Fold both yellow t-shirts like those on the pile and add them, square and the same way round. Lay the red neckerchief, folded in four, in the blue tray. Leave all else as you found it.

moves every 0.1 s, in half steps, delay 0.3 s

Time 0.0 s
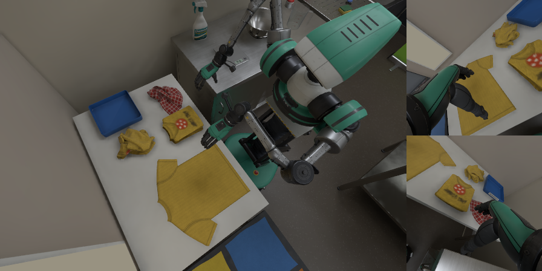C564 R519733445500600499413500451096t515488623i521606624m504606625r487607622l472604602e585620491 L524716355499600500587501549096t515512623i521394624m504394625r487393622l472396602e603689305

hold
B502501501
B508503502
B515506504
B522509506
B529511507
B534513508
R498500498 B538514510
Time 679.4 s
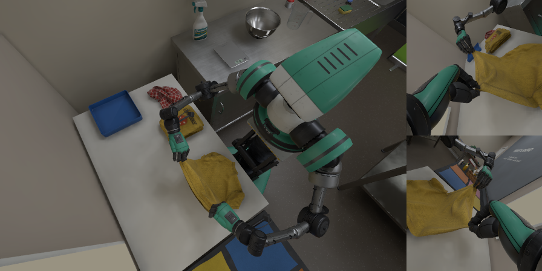C564 R489727331500593463549468419000t514541624i521549625m507550626r488547621l473549609e515725429 L527725273465593513555531423000t514461625i522448626m502452625r487453622l472451609e628724262

hold
hold
R494508496 L494508496
R488518490502500502500 L486518490498500498500
R477530483504500502500 L477530483496500496500
R471536479506500504500 L471536477494500496500
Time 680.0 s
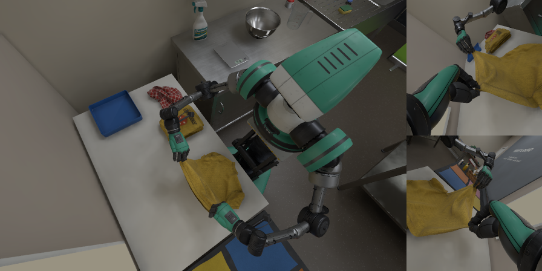C564 R489727331500593463549468419000t514541624i521549625m507550626r488547621l473549609e515725429 L527726273465593513555531423000t514461625i522448626m502452625r487453622l472451609e628724263

R469542477506500504500 L469542477494500496500
R469540477506500504500 L469540477494500496500
R469542477506500504500 L469542477494500496500
R469540477504502504500 L469540477494500498500
R469542477504502504500 L469542479494500498500
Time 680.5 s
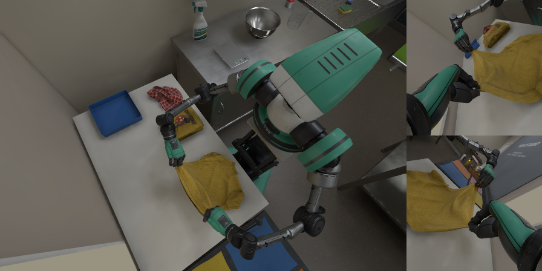C564 R483737326498595468550473418000t514541624i521549625m507550626r488547621l473549609e514725422 L520735268469594509556527422000t514461625i522448626m502452625r487453622l472451609e621724263

R469542479504500506500 L469542479492500498500
R469542479506500506500 L469540477492500498500
R471540477504500506500 L469540477492500498500
R469540477504502506500 L467540479494500498500
R469542479504502506500 L469542479492500498500
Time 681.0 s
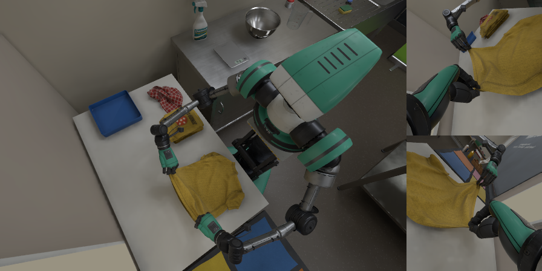C564 R475748320494596472551479417000t514541624i521549625m507549626r488547621l473549609e512724414 L512746262471596504557521420000t514461625i522448626m502452625r487453622l472451609e613723265

R469542479504500506500 L469542479492500498500
R469540479504500506500 L469540479492498498500
R471536479504500506500 L471538483494498498500
R475532483504502506500 L477532485494500498500
R482524489502502506500 L482524489
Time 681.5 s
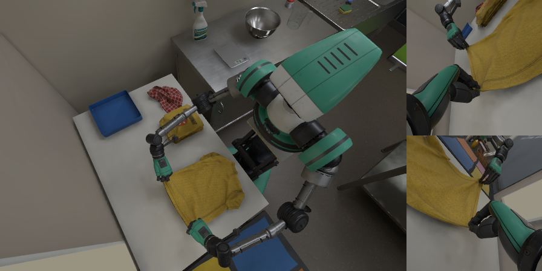C564 R467760314491597477552485416000t514541624i521549625m507549626r488547621l473549609e511722404 L504757256473596499557515419000t514461625i522448626m502452625r487453622l472451609e603721268

R488516492 L488516490496500500500
hold
L500502500
L500500500
R500500500
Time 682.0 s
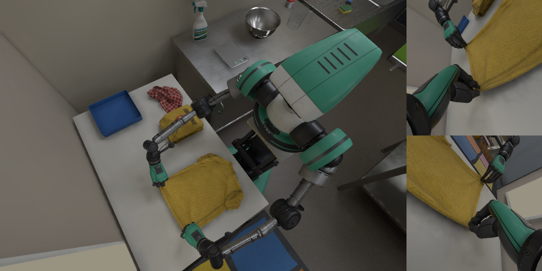C564 R462767310487597479552489415000t514541624i521549625m507549626r488547621l473549609e511719398 L498764252475597495557511419000t514461625i522448626m502452625r487453622l472451609e596718269

hold
hold
hold
R498502500502500500500 L500502500
R496508500504500502500 L498506498498500498500
R496512498504500502500 L496512498
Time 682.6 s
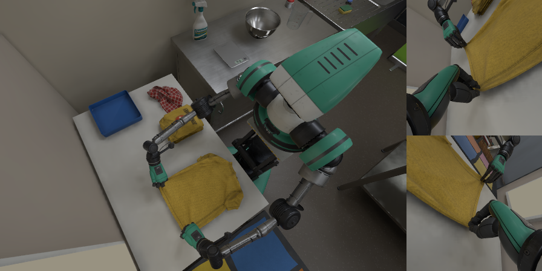C564 R462767310487597479552489415000t514541624i521549625m507549626r488547621l473549609e511719398 L498764252474597495557511419000t514461625i522448626m502452625r487453622l472451609e596718270

R494514496504500502500 L494514496498498496500
R494516496504500500500 L496516496496498496500
R496514496504500500500 L496512496496500496500
R498510498504500502500 L498510498
R498506498 L498506500
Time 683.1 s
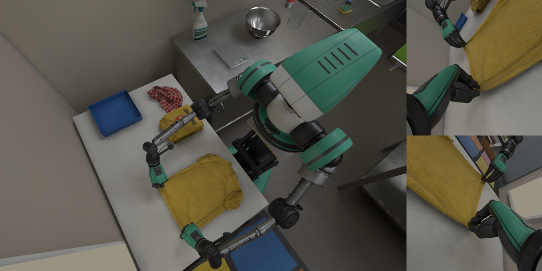C564 R461770309486597482552492415000t514541624i521549625m507549626r488547621l473549609e511718395 L497767251477597493558508419000t514461625i522448626m502452625r487453622l472451609e594717270

hold
hold
hold
hold
hold
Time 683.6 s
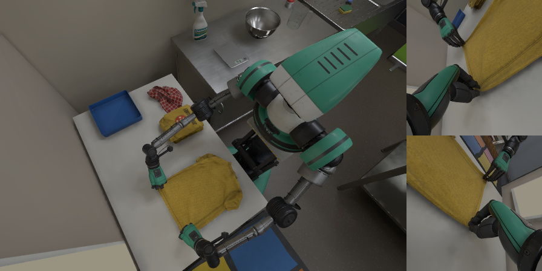C564 R460772309485598484552494415000t514541624i521549625m507549626r488547621l473549609e511717393 L497769251478597492558506419000t514461625i522448626m502452625r487453622l472451609e592717271

Lt504469485i497519492m503507496r500498500l500498500
L500498498t502488494i499504498m502496499r499491501l498491501
Lt501510499i499486500m501481500r499479500l499480501
Lt500518500i499481500m500479500r499478500l501480500
Lt501521501i499480499m500483500r501485499
Lt500511501i500489499l501493499
Lt500503500i500497499
Lr500499500
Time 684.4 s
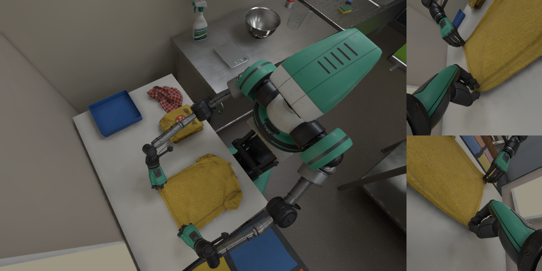C564 R460772309485598484552494415000t514541624i521549625m506549626r488547621l473549609e511717393 L497769251478597492558506419024t515472624i521434626m504432626r486431622l472430610e592717271

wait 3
L502500500
hold
L502498498
L502496498
L502494498
L502494498
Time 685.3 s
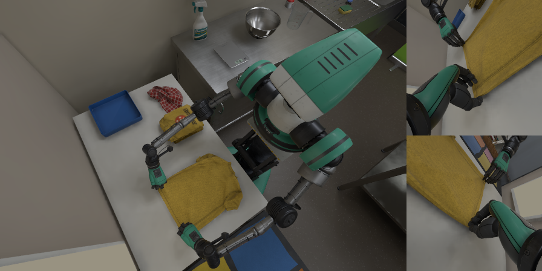C564 R460772309485598484552494415000t514541624i521549625m506549626r488547621l473549609e511717393 L497769251478597492558506419036t515479624i521428625m504428625r487428622l472426609e592717271

L500490498
L500484498
L502480500
L502476500
L500470500
